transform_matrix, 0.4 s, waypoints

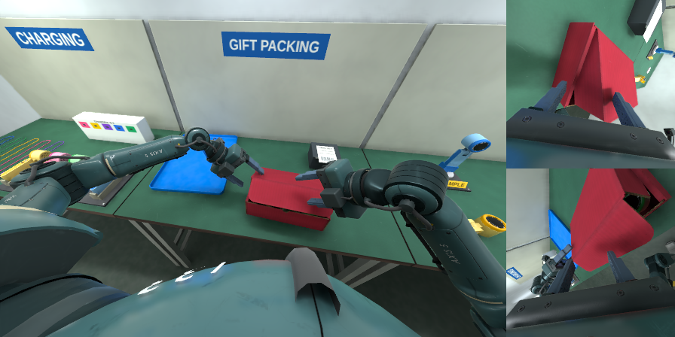R 399 -44 1013, 40 58 -71, -40 -59 -70, 61. L 473 128 932, 15 -67 -72, 16 -71 69, 85. Base. Camera 108 21 1352, 69 18 -70, 26 -97 0
right matrix: 0.823 -0.405 0.399 0.399 -0.569 -0.585 0.578 -0.044 0.000 -0.703 -0.712 1.013; gripper: 0.061
left matrix: 0.977 0.157 0.145 0.473 0.214 -0.707 -0.674 0.128 -0.003 0.690 -0.724 0.932; gripper: 0.085
base: 0.000 0.000 0.000

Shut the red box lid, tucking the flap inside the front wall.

right matrix: 0.823 -0.404 0.399 0.401 -0.568 -0.587 0.576 -0.043 0.002 -0.701 -0.713 1.006; gripper: 0.058
left matrix: 0.977 0.156 0.144 0.473 0.212 -0.708 -0.673 0.128 -0.003 0.689 -0.725 0.932
